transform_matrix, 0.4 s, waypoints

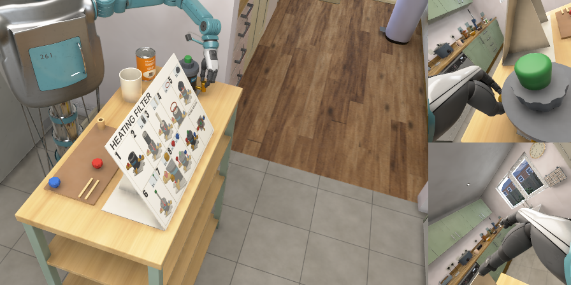R 415 -378 526, 66 75 -6, 75 -65 14, 96, tips 15 -12 123, 21 106 124, 4 106 125. L 442 475 79, -4 -23 -97, -99 16 0, 13, tips 15 -26 125, 15 -63 126, 6 -43 74. Base. Camera 1568 -367 1126, -55 45 -70, 57 82 8
right matrix: -0.072 0.750 0.658 0.415 0.136 -0.646 0.751 -0.378 0.988 0.144 -0.056 0.526; gripper: 0.096; thumb: 0.015 -0.012 0.123; index: 0.021 0.106 0.124; middle: 0.004 0.106 0.125
left matrix: -0.155 -0.987 -0.038 0.442 -0.961 0.160 -0.225 0.475 0.228 0.001 -0.974 0.079; gripper: 0.013; thumb: 0.015 -0.026 0.125; index: 0.015 -0.063 0.126; middle: 0.006 -0.043 0.074
base: 0.000 0.000 0.000

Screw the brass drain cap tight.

left matrix: -0.665 -0.731 -0.154 0.443 -0.713 0.682 -0.163 0.474 0.224 0.001 -0.975 0.078; gripper: 0.000; thumb: 0.017 -0.045 0.120; index: 0.018 -0.047 0.120; middle: 0.006 -0.043 0.071
